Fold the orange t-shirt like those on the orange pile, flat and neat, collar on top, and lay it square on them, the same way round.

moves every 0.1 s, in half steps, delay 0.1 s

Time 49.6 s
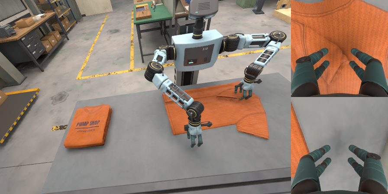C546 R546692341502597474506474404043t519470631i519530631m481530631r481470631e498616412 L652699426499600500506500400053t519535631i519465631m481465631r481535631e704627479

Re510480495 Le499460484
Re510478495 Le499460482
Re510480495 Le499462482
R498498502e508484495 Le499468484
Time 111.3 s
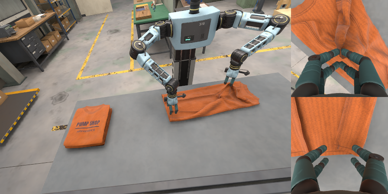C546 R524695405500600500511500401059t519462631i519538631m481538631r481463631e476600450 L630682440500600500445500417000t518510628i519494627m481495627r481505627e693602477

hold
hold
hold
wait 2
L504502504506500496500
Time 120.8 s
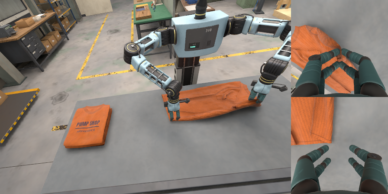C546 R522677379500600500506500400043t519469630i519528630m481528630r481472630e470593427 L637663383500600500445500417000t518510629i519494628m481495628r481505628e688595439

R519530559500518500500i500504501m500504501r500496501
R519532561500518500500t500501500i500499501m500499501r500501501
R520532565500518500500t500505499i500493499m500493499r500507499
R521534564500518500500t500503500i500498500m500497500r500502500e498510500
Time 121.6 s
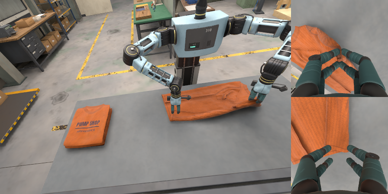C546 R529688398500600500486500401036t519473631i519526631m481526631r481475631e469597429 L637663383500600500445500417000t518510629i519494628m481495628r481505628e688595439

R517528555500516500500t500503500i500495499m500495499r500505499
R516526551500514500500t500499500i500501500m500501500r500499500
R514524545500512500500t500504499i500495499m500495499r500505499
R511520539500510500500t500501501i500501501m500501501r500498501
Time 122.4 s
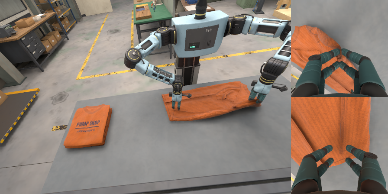C546 R533695411500600500473500404031t519476632i519523631m481523631r481476631e470601428 L637663383500600500445500417000t518510629i519494628m481495628r481505628e688595439

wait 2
R498502498
R497508492m500501500r500499500
R497514488
R497520486
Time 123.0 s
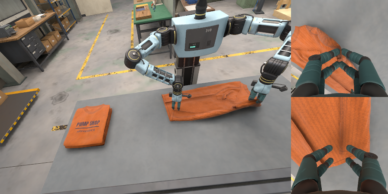C546 R533696410500600500473500404032t519476632i519524631m481524631r481476631e470602428 L637663383500600500445500417000t518510629i519494628m481495628r481505628e688595439

R495524488
R495530490t500499500i500501500e511510491
R497534492e513510489
R498536494
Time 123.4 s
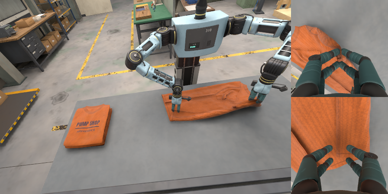C546 R532700408500600500473500404033t519476632i519525631m481524631r481475631e471603427 L637663383500600500445500417000t518510629i519494628m481495628r481505628e688595439

R500534496
R500530498
R500520500e500518502
Re500512502
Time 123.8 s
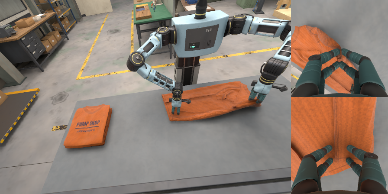C546 R532706407500600500473500404033t519475632i519525631m481524631r481475631e473606425 L637663383500600500445500417000t518510629i519494628m481495628r481505628e688595439

hold
Rm500501500
hold
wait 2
Rm500502500
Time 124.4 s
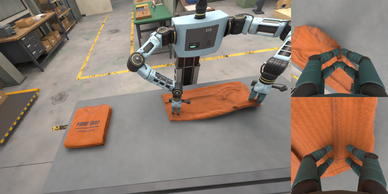C546 R532706407500600500472500404033t519475632i519525631m481525631r481475631e473607426 L637663383500600500445500417000t518510629i519494628m481495628r481505628e688595439

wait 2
R498502500t500504499i500496499m500497500r500504499
R498502498t500508498i500490498m500491498r500510498
R498502496t500513496i500481494m500482495r500519494
Rt500518493i500473489m500473489r500526489
R498500498t500517494i500475489m500475489r500524489
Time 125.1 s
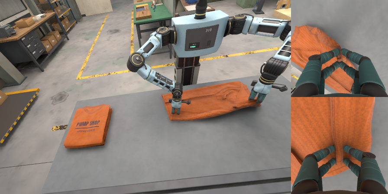C546 R532707406500600500473500404004t519488628i519509626m481510627r481491626e473607426 L637663383500600500445500417000t518510629i519494628m481495628r481505628e688595439

R498498498t500510497i500486495m500486495r500513495
R498498496t500506499i500492498m500491497r500509497
R498498496t500505499i500493498m500492498r500508498
R498500496t500505499i500494498m500493498r500507498
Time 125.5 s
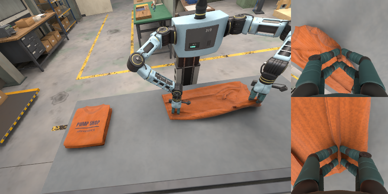C546 R532706405500600500473500404001t519490628i519507627m481509628r481492627e473607426 L637663383500600500445500417000t518510629i519494628m481495628r481505628e688595439

R498500496t500506498i500493497m500491497r500509497
R498500496t500507498i500490496m500489496r500511496
R498500496t500509497i500487495m500486494r500514494
R500500496t500513494i500483491m500482490r500519490
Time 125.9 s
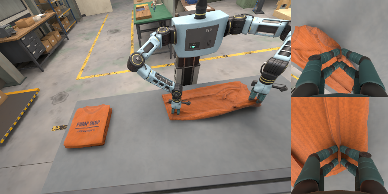C546 R531706404500600500473500404001t519490629i519507628m481508629r481492628e473607426 L637663383500600500445500417000t518510629i519494628m481495628r481505628e688595439

R499500494t500516492i500479488m500478487r500522487
Rt500518490i500475484m500474484r500526484
R498500496t500519490i500474484m500473483r500527483
R498500496i500474483m500473482
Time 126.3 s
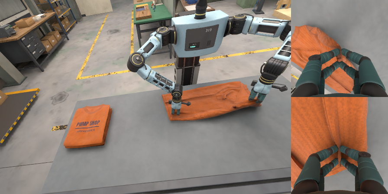C546 R531707403500600500473500404000t519491629i519507628m481508629r481492628e473607426 L637663383500600500445500417000t518510629i519494628m481495628r481505628e688595439

R498498496
Rr500528482
hold
hold
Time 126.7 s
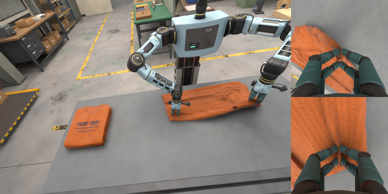C546 R531706403500600500473500404000t519491629i519507628m481508629r481492628e473606426 L637663383500600500445500417000t518510629i519494628m481495628r481505628e688595439

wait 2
R500494500500498498500
R498488496500494498500 L498498500
R498480494500492500500 L498498498
R497476492500490500500 L498496498
R497474488500490500500 L498496498
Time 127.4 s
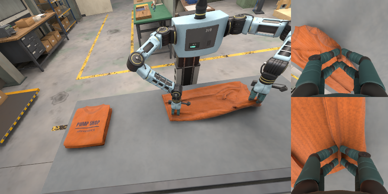C546 R531704402500600500476500403000t519491629i519507628m481508629r481492628e473605426 L637663382500600500445500417000t518510629i519494628m481495628r481505628e688595438

R497472486500488500500 L498496498
R494472482500486500500 L496498496
R494472480500486500500 L496498496
R492476477500486500500 L496498496
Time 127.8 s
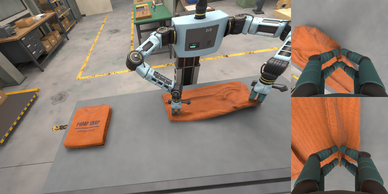C546 R530700399500600500482500402000t519491629i519507628m481508629r481492628e472603427 L636662382500600500445500417000t518510629i519494628m481495628r481505628e687595438

R492478473500488500500 L498496496
R492480473500488500500 L498496496
R492482473500488500500 L498496496
R492486475500490500500
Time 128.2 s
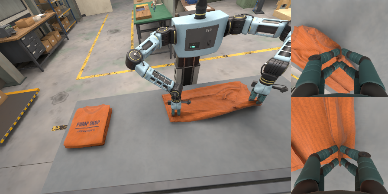C546 R529697395500600500489500401000t519491629i519507628m481508629r481492628e471601426 L636662381500600500445500417000t518510629i519494628m481495628r481505628e687595437

R492490479500492500500e505488494 L498498498
R495494486e509492491 L498498500
R498496494e504492496
R500498498498498500500e502498498
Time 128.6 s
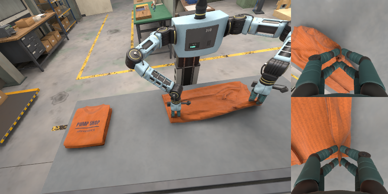C546 R528695391500600501494501400000t519491629i519507628m481508629r481492628e472600426 L635662380500600500445500417000t518510629i519494628m481495628r481505628e686595437

hold
R500498502
hold
hold
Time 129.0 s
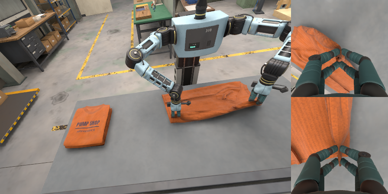C546 R528695391500600500494500400000t519491629i519507628m481508629r481492628e472600426 L635662380500600500445500417000t518510629i519494628m481495628r481505628e686595437

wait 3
R500500500
R500500498 B498500500
R501500492 B496500500
R501498490 B493500500
R501498486 B492500500
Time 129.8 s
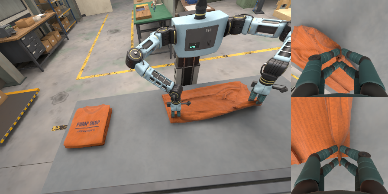C546 R528695391500600500494500400000t519491629i519507628m481508629r481492628e472600427 L635662381500600500445500417000t518510629i519494628m481495628r481505628e686595438

R500498480 B490500500
R502498474 B489500500
R501498470 B487500500
R501498468 B486500500
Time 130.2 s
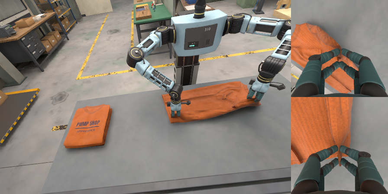C546 R528695392500600500494500400000t519491629i519507628m481508629r481492628e474600430 L635662386500600500445500417000t518510629i519494628m481495628r481505628e686595443

R501500466 B485500500
R503498462 B484500500
R503500460 B483500500
R503498460 B483500500
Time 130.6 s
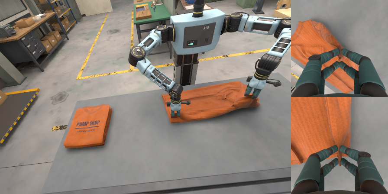C546 R528695392500600500494500400000t519491629i519507628m481508629r481492628e476601433 L635662392500600500445500417000t518510629i519494628m481495628r481505628e686595447

R503498460 B483500500
R503498460 B483500500
R503500460 B484500500
R503500462 B485500500
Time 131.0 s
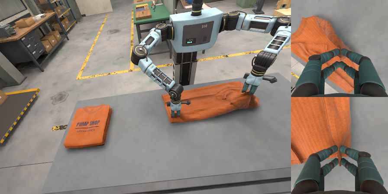C546 R528695392500600500494500400000t519491629i519507628m481508629r481492628e480603439 L634662400500600500445500417000t518510629i519494628m481495628r481505628e685595456

R503498462 B485500500
R501498464 B486500500
R501498470e525504486 B487500500
R502498474e525502486 B489500500
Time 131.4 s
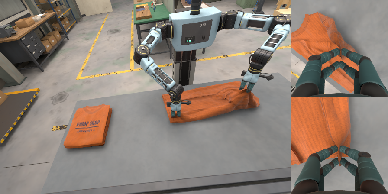C546 R528695392500600500494500400000t519491629i519507628m481508629r481492628e483604443 L634662405500600500445500417000t518510629i519494628m481495628r481505628e685595462

R502500476 B491500500
R500498480 B493500500
R501500484 B494500500
B496500500
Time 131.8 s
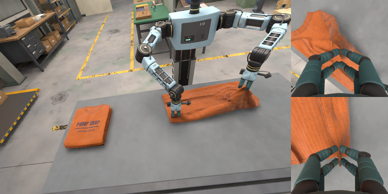C546 R528695391500600500494500400000t519491629i519507628m481508629r481492628e486604445 L634662409500600500445500417000t518510629i519494628m481495628r481505628e685595465

R500498496
hold
hold
hold
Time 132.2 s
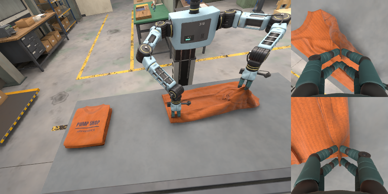C546 R528695391500600500494500400000t519491629i519507628m481508629r481492628e486604445 L634662409500600500445500417000t518510629i519494628m481495628r481505628e685595466

hold
hold
hold
hold
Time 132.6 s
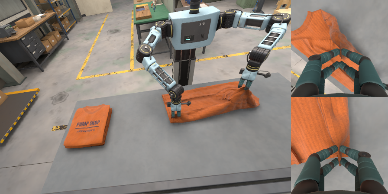C546 R528695391500600500494500400000t519491629i519507628m481508629r481492628e486604445 L634662409500600500445500417000t518510629i519494628m481495628r481505628e685595466

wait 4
L498498504
R498500504500498500500 L497500512
R497500508 L496502524
R495500510500496500500 L495506537
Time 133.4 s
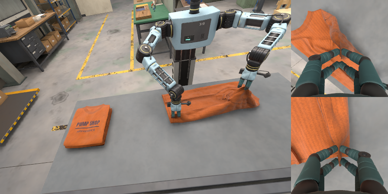C546 R528695391500600500495500400000t519491629i519507628m481508629r481492628e486604445 L633662410500600500445500417000t518510629i519494628m481495628r481505628e685595466

R493500513500496500500 L494508543
R493500515500494500500 L494510549
R495502514 L492512551
R495502514500494500500 L493516555
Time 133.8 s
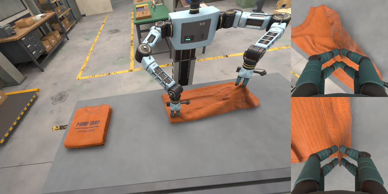C546 R527695393500600500497500400000t519491629i519507628m481508629r481492628e484604446 L632664417500600500445500417000t518510629i519494628m481495628r481505628e688596469

R495504514 L493520555
R493504517500494500500 L493526557
R495506516 L491528559
R495506516500494500500 L491534559
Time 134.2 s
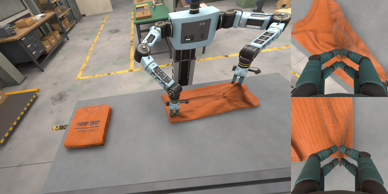C546 R526696395500600500500500400000t519491629i519507628m481508629r481492628e482604447 L631668426500600499445499416000t518510629i519494628m481495628r481505628e690597473

R495506516 L491536559
R495508516500496500500 L493542557
R495508514500496500500 L493544555
R495508514500494500500 L492548553
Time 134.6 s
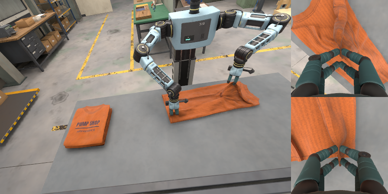C546 R525698397500600500502500400000t519491629i519507628m481508629r481492628e481604447 L630674435500600500445500416000t518510629i519494628m481495628r481505628e692600476

R495508514 L492550549
R495510514500494500500 L494552545e500512502
R497510512 L495554541e498514500
R497510510500496500500 L495554535
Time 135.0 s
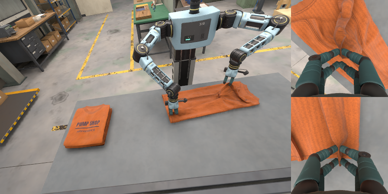C546 R525699399500600500506500400000t519491629i519507628m481508629r481492628e480605448 L629683443500600500445500417000t518510629i519494628m481495628r481505628e693602477

R497510510500496500500 L497554532
R497510510500494500500 L496552528
R497510510 L498550524
R499508508500494500500 L498546520500500500500
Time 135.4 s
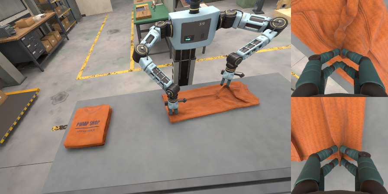C546 R524701400500600500508500400000t519491629i519507628m481508629r481492628e480605448 L628692447500600500445500417000t518510629i519494628m481495628r481505628e692606477

R499508508 L497544516
R499508506500494500500 L497540514
R499506506 L499534510
R498504504 L499522508
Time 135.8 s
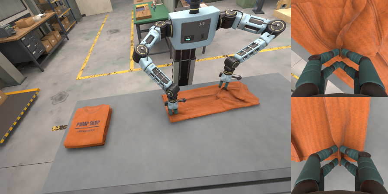C546 R524703401500600500511500401000t519491629i519507628m481508629r481492628e480606448 L628699449500600500445500417000t518510629i519494628m481495628r481505628e691609476

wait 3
L500500502
hold
hold
R500502504 L500506502
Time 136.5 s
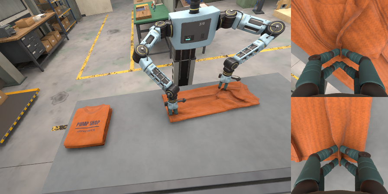C546 R524703401500600500511500401000t519491629i519507628m481508629r481492628e480606449 L628700450500600500445500417000t518510629i519494628m481495628r481505628e691610476

R501506506 L500512502
R499510508 L500518502
R499514508 L502522502
R497514508 L502522502
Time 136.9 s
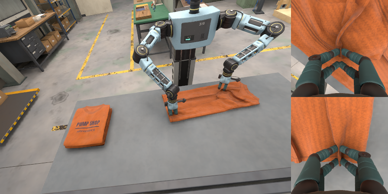C546 R524704402500600500511500401000t519491629i519507628m481508629r481492628e480607449 L628703450500600500445500417000t518510629i519494628m481495628r481505628e690611475

R499512506r500527483 L502520502t500481490i500525484r500476484
R499508506i500475484m500473483 L500512504t500482491i500523486m500523486r500477485
R499504508t500517492i500477487m500476486r500524486 L502506506t500484493i500520489m500520489r500480488
R499500508t500514493i500481489m500480489r500520489 L503502508t500488495i500516492m500515492r500485492
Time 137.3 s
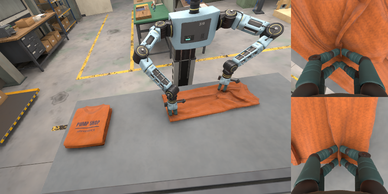C546 R524706403500600500511500401000t519491629i519507628m481508629r481492628e480608449 L628705450500600500445500416000t518510629i519494628m481495628r481505628e690612475

R499498508t500513494i500483491m500482490r500518490 L505500508t500489495i500514493m500513493r500487493
R499498508t500509496i500488494m500487494r500513494 L505500508t500493497i500509496m500508496r500492496
R499500508t499500500i500499500m500499500r500501500 L505500508t500501500i500498501m500497501r500503501
R499500508t500494501i500508502m500507502r500493502 L503500508t500506502i500491503m500490503r500510503
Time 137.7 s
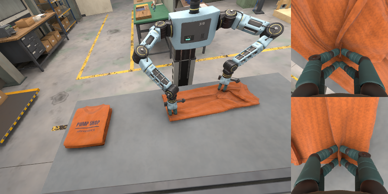C546 R524706404500600500511500401001t519490629i519507628m481509629r481492629e479608449 L629705451500600500445500417000t518510629i519493628m481494628r481506628e690612476

R501500508t500491502i500512503m500510503r500490503 L503500508t500509502i500487503m500488503r500513503
R501498508t500491502i500512503m500511502r500489502 L503500508t500510502m500490502
R499500508t500494501i500513502m500512502r500492501 L503500508t500509501i500492501m500492501r500508501
R499500508i500510501m500511501r500496500 L502500506t500508500i500495500r500505500
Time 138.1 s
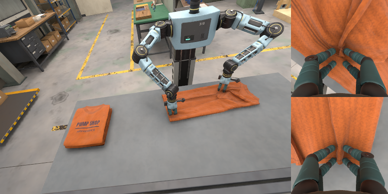C546 R524706405500600500511500401021t519481632i519518631m481518631r481481631e479607450 L630706452500600500445500416022t518520631i519482631m481482631r481518631e691612477

R499502508t500497500i500510501m500510501r500497500 L502500506t500509500i500495500m500494500r500506500
R499500506m500508501 L502500506m500496500r500504500
R499500506t500496500i500508500m500508500r500496500 L504500506t500507500i500495500m500495500r500505500
R499500506m500507500 L504500506
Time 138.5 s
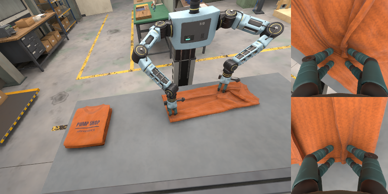C546 R523706406500600500511500401032t519478632i519526631m481526631r481478631e478607450 L630706453500600500445500416035t518528631i519477631m481477631r481523631e691612478

R499502508t500496500i500507500m500507500r500496500 L505500508t501505500i500495500m500495500r500505500
R499502508m500505500
R499500508t500497500i500505500m500505500r500496500 L503500508t501504500i500496500m500495500r500505500
R499500508i500503500 L503500508i500497500
